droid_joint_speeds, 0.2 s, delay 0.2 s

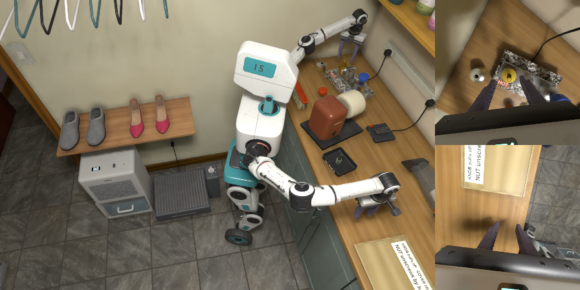R joints 129 45 -124 76 -63 92 -89, 520 -346 108, 0 0 -100, -92 -38 0, 47. L joints 124 56 -110 33 -87 109 -140, 456 631 153, 1 0 -100, 91 -41 1, 68. Torso joints 390. Base. Camera 104 -977 1310, -17 57 -80, 97 23 -5

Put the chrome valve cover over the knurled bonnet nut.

[-0.01, 0.00, 0.00, -0.01, 0.00, 0.00, -0.01, 0.63, 0.35, 0.69, -0.01, 0.70, -0.31, 0.12, -0.05, 0.31, 0.000, 0.000, 0.000, 0.00]
